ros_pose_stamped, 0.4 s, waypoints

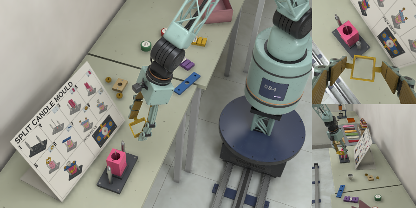R 748 -430 158, 22 -24 -95, -73 -68 0, 97. Base. Camera 1635 -8 1419, -61 -24 -76, -37 93 0
pose: {position: {x: 0.7484, y: -0.4302, z: 0.1585}, orientation: {x: 0.904, y: -0.395, z: 0.150, w: 0.068}}
gripper: {position: 0.0975}
base: {forward: 0.0000, left: 0.0000, turn_left: 0.000}

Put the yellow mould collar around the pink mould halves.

pose: {position: {x: 0.8148, y: -0.4489, z: 0.1818}, orientation: {x: 0.961, y: -0.194, z: 0.197, w: 0.023}}
gripper: {position: 0.0897}
base: {forward: 0.0001, left: 0.0000, turn_left: 0.000}
